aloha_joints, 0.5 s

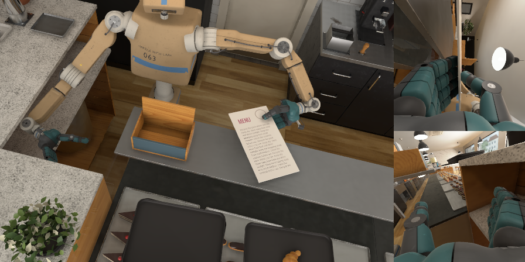R joints 39 33 28 117 -90 -3, 650 -279 1113, 34 94 -7, 91 -35 -21, 156, tips 0 -96 181, 43 93 184, 14 93 184, -14 93 184, -43 93 184. L joints -41 87 63 15 100 -120, 276 600 1269, 57 -82 -1, 7 3 100, 0, tips 0 15 179, 43 -10 183, 14 -10 183, -14 -10 183, -43 -10 183. Torso joints 702. Camera 1295 360 2516, -56 -5 -83, -22 97 9
[-0.715, 1.525, 1.103, 0.256, 1.745, -2.089, 0.00, 0.000, 0.015, 0.179, 0.043, -0.010, 0.183, 0.014, -0.010, 0.183, -0.014, -0.010, 0.183, -0.043, -0.010, 0.183, 0.688, 0.582, 0.492, 2.035, -1.563, -0.059, 1.00, 0.000, -0.096, 0.181, 0.043, 0.093, 0.184, 0.014, 0.093, 0.184, -0.014, 0.093, 0.184, -0.043, 0.093, 0.184, 0.702]

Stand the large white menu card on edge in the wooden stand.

[-0.456, 1.592, 1.119, 0.202, 1.847, -1.639, 0.00, 0.000, -0.001, 0.172, 0.043, -0.003, 0.180, 0.014, -0.003, 0.180, -0.014, -0.002, 0.180, -0.043, -0.002, 0.180, 0.684, 0.583, 0.500, 2.037, -1.561, -0.056, 1.00, 0.000, -0.096, 0.181, 0.043, 0.093, 0.184, 0.014, 0.093, 0.184, -0.014, 0.093, 0.184, -0.043, 0.093, 0.184, 0.702]
